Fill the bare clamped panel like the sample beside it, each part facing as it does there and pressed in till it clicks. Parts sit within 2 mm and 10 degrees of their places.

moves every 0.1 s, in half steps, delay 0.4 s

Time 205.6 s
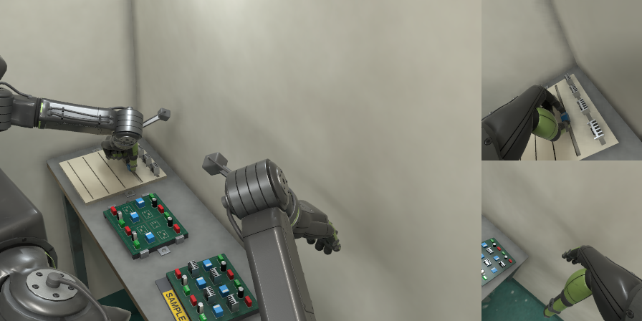C536 R530656405500600500573500568096t515488623i521606624m504606625r487607622l472604602e526642321 L440726553512599508558499419005t515468624i516440625m507456567r490460559l479460554e378659505

L513464468500552500500e456472506
L516482457500572500500e447478501
L520494450501586498500m500500499r500499499e438480497
L520500445500592500500
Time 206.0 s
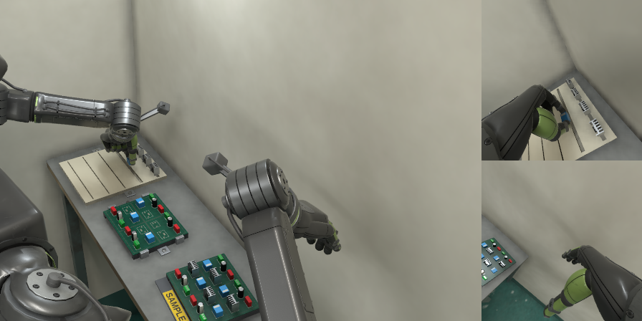C536 R530656405500600500573500568096t515488623i521606624m504606625r487607622l472604602e526642321 L441719552513599507552499414005t515468624i516440625m507456564r490459557l479459552e376656506

L523498444500594500500
L525498445498594499500
L525498445499594497500
L523498449499588497500e488482501
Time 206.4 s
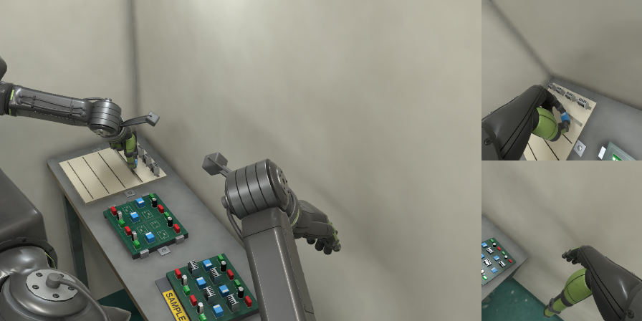C536 R530656405500600500573500568096t515488623i521606624m504606625r487607622l472604602e526642321 L445715542514599500498500400006t515468624i516440625m507455563r490458556l478459551e365651507

L521498452499582497500e503476506
L520498454500576500500e516480508
L519496456500574500500
L521496457498574499500
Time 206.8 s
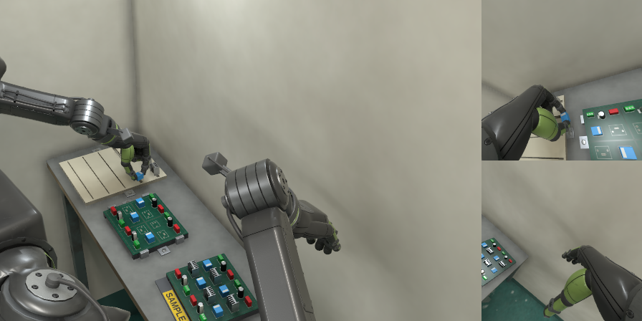C536 R530656405500600500573500568096t515488623i521606624m504606625r487607622l472604602e526642321 L450716530510599491434500425006t515468624i516440625m507455563r490457556l478459551e356648505

L522498455501576498500
L522498450501580498500t503484495
L521498448500586500500
L523498444500592500500
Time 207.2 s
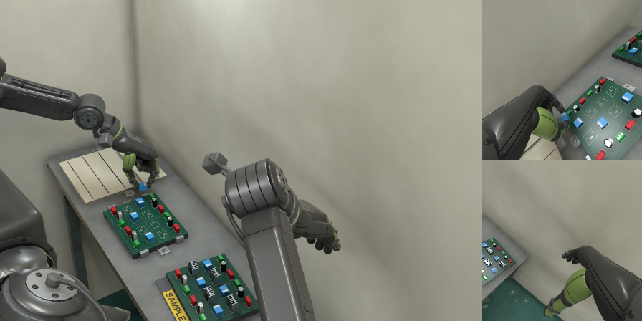C536 R530656405500600500573500568096t515488623i521606624m504606625r487607622l472604602e526642321 L454715520503599487404499473006t515468624i516440625m507455563r490457556l478459551e359644507

L523502444500590500500
L523508449500582500500e589518495
L516518461500564500500e576514493
L510528473500542500500e555516491
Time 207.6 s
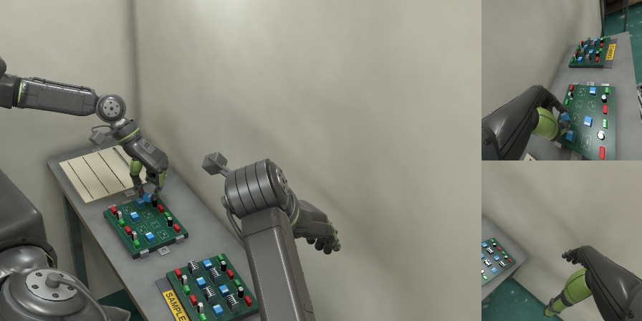C536 R530656405500600500573500568096t515488623i521606624m504606625r487607622l472604602e526642321 L459716510495599488406499533006t516468624i516440625m507455563r490457556l478459551e368648508

L503526486500522500500
L498516495
hold
L497500501
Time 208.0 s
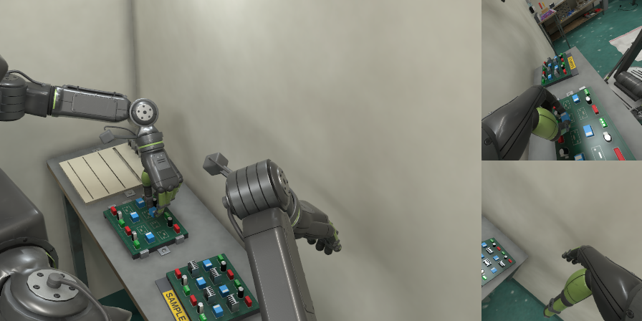C536 R530657405500600500573500568096t515488623i521606624m504606625r487607622l472604602e526642321 L464719500489599492437499578006t516468624i516440625m507455563r490457556l478459551e386652507

hold
hold
L500502500
L502504501
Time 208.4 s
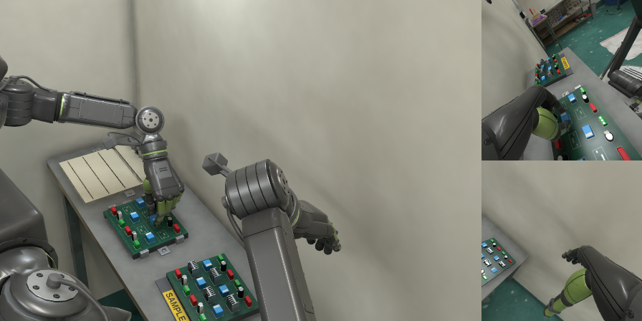C536 R530656405500600500573500568096t515488623i521606624m504606625r487607622l472604602e526642321 L464722499488599493442499581006t516468624i516440625m507455563r490457556l478459551e390655506

L500504500
L499502497
hold
L497500496
L498500499
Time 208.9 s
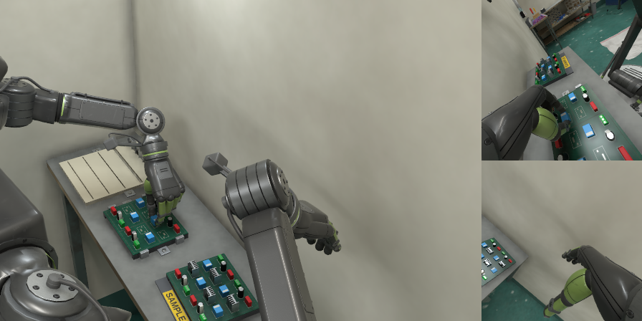C536 R530656405500600500573500568096t515488623i521606624m504606625r487607622l472604602e526642321 L464723499488599493442499581006t516468624i516440625m507455563r490457556l478459551e390655506

L499498502
L499498502
L497498501
hold
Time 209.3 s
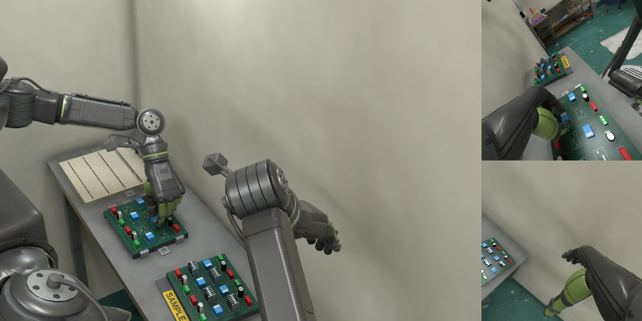C536 R530656405500600500573500568096t515488623i521606624m504606625r487607622l472604602e526642321 L464724499488599493442499581006t516469624i516440625m507455563r490457556l478459551e390655506

L498500499
hold
hold
hold
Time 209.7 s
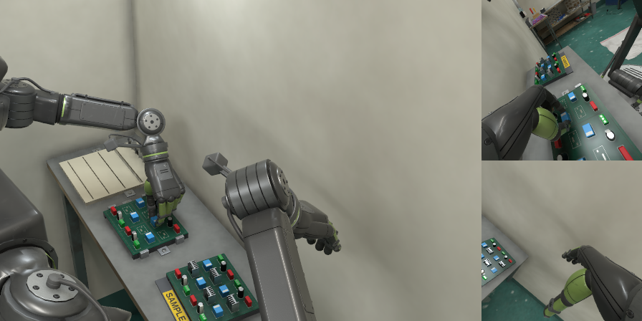C536 R530656405500600500573500568096t515488623i521606624m504606625r487607622l472604602e526642321 L464724499488599493442499581006t516469624i516440625m507455563r490457556l478459551e390655506

L496510498t503473489i504526488m500500501r500500501
L496524498t506459478i508539476
L495532497t506456476i508541474
L495538497t505457476i508541473r500499499
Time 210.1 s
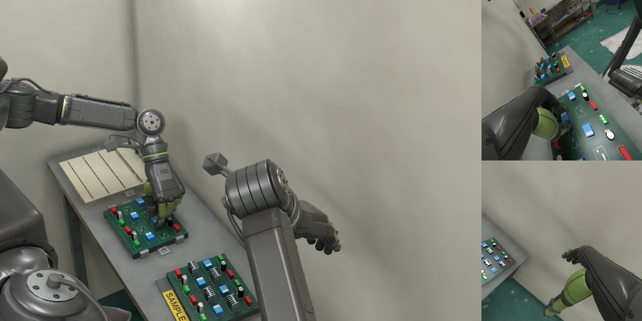C536 R530656405500600500573500568096t515488623i521606624m504606625r487607622l472604602e526642321 L464724499488599493442499581006t516469624i516440625m507455563r490457556l478459551e390656506

L495538497m500500499
hold
hold
L495534497
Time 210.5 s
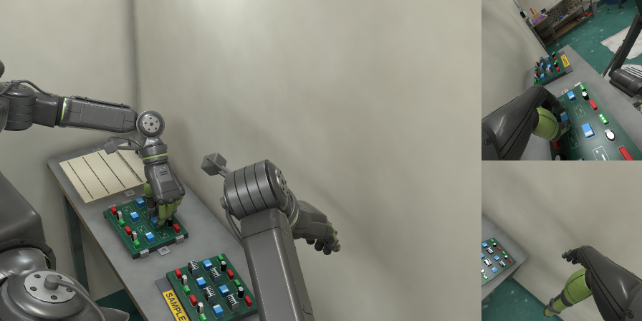C536 R530656404500600500573500568096t515488623i521606624m504606625r487607622l472604602e526642321 L465725499489599493441500581005t517468624i516441624m507455563r490457557l478459551e391657505

L495522497
L496508498
L498498499
L498492499
L498492499
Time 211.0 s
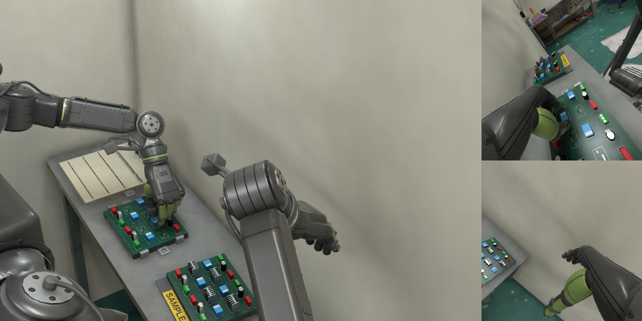C536 R530656404500600500573500568096t515488623i521606624m504606625r487607622l472604602e526642321 L465726499489599493441500581005t517468623i517442624m507455562r490457556l478459551e391657505

L498492499
hold
hold
Lt504466484i506533482
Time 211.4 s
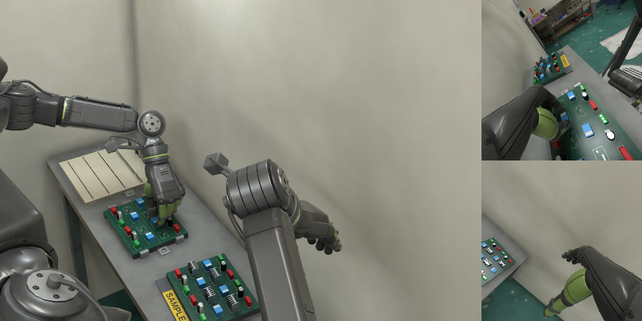C536 R530657405500600500573500568096t515488623i521606624m504606625r487607622l472604602e526642321 L464725499488599492442499581005t516468624i516441624m507455562r490457556l478459551e391657505

Lt501488496i502512496
Lt500501500i500499500
Lt500503500i500497500
Lt500503500i500497500
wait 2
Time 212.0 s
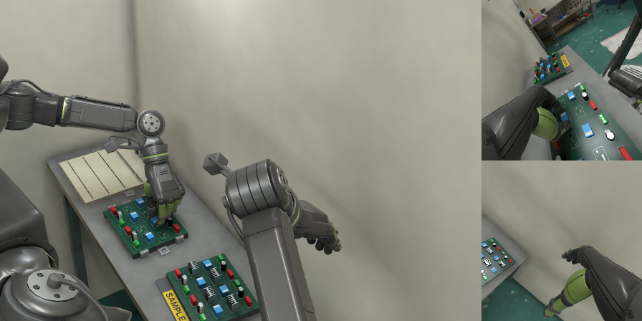C536 R530656405500600500573500568096t515488623i521606624m504606625r487607622l472604602e526642321 L464725499488599492442499581006t516469624i516440625m507455562r490457556l478459551e390656505

L498494499i499499500m500501505r500500503l501502502
L497486501i499498500m500501506r500502506l500502505
L494474506500494500500t499500500m500500506r500501503l500502505e492482507
L492466516501486498500m500500503r500502505l500500502
L488470539502470496500i500499500m499500502l501500502
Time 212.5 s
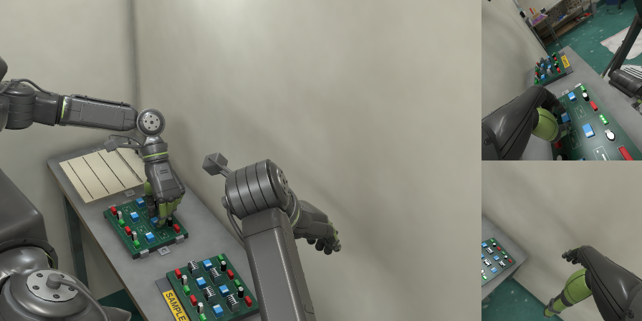C536 R530656405500600500573500568096t515488623i521606624m504606625r487607622l472604602e526642321 L465724499489599493442499581011t516472624i516437625m507455562r490457556l478459551e390656506

L484482564502452496500m499500502r500502503
L475492589504434497500m500500502r500500502l501501502
L471496605506422497500m500500502r500500502l500500502
L471498609506416497500m500500502e442480503
